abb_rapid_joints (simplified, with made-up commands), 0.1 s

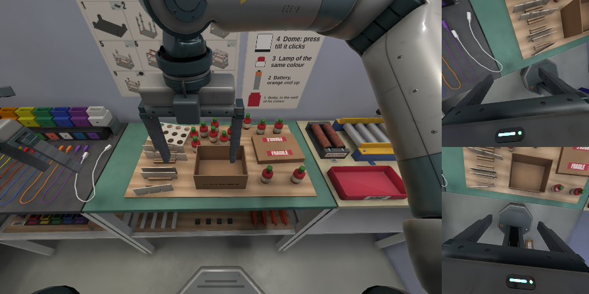R joints 109 8 -76 120 -65 95 -65, 359 48 336, 0 0 -100, 0 -100 0, 128. L joints 23 95 -16 122 107 -83 20, 416 466 214, 7 -24 -97, -18 -96 23, 128. Torso joints 690. Base. Head 0 48. Camera 133 3 613, 67 0 -74, 0 -100 0
T_ROB_R: MoveAbsJ [109.5,8.3,-75.5,120.0,-64.7,94.6,-64.8], v10, fine, tool0;
T_ROB_R: g_MoveTo 128.0;
T_ROB_L: MoveAbsJ [23.5,94.6,-16.4,121.5,107.4,-83.3,20.1], v10, fine, tool0;
T_ROB_L: g_MoveTo 128.0;
Set_torso [689.6];
Set_base [0.0,0.0,0.0];
Set_head [0.0,47.8];

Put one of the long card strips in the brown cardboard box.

T_ROB_L: MoveAbsJ [27.3,86.5,-19.9,117.8,104.6,-85.8,12.1], v400, fine, tool0;
